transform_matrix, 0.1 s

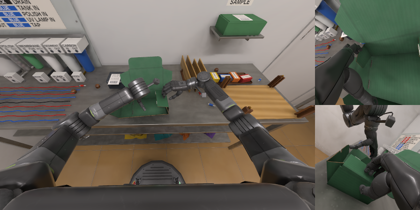R 507 -70 82, -5 55 -83, -8 83 56, 34, tips 15 22 124, 21 71 125, 4 70 125, -13 72 121, -27 74 109. L 480 114 72, -2 -2 -100, -80 -60 3, 96, tips 15 36 106, 21 -130 107, 4 -130 108, -12 -131 104, -31 -125 83. Base. Head -1 51. Camera 88 -2 573, 59 -1 -81, -2 -100 0
right matrix: -0.996 -0.080 -0.051 0.507 -0.095 0.827 0.554 -0.070 -0.002 0.556 -0.831 0.082; gripper: 0.034; thumb: 0.015 0.022 0.124; index: 0.021 0.071 0.125; middle: 0.004 0.070 0.125; ring: -0.013 0.072 0.121; little: -0.027 0.074 0.109
left matrix: 0.596 -0.802 -0.025 0.480 -0.803 -0.596 -0.015 0.114 -0.002 0.029 -1.000 0.072; gripper: 0.096; thumb: 0.015 0.036 0.106; index: 0.021 -0.130 0.107; middle: 0.004 -0.130 0.108; ring: -0.012 -0.131 0.104; little: -0.031 -0.125 0.083
base: 0.000 0.000 0.000
head: -0.017 0.895

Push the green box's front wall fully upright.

right matrix: -0.996 -0.078 -0.052 0.507 -0.094 0.832 0.546 -0.071 0.001 0.549 -0.836 0.079; gripper: 0.031; thumb: 0.015 0.023 0.124; middle: 0.005 0.065 0.124
left matrix: 0.596 -0.801 -0.052 0.472 -0.803 -0.595 -0.041 0.116 0.002 0.066 -0.998 0.065; index: 0.021 -0.129 0.108
